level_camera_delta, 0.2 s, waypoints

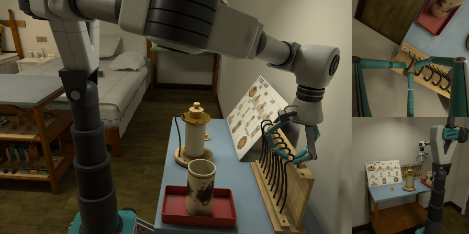R 330 409 578, 0 100 0, 3 0 100, 22, tips 0 -18 167, 15 9 168, -15 9 167. Base. Camera 601, 1 42 91, 100 -2 0

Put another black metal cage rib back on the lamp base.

R500505500501501500485t500508500i493496499m507496500 B499500500
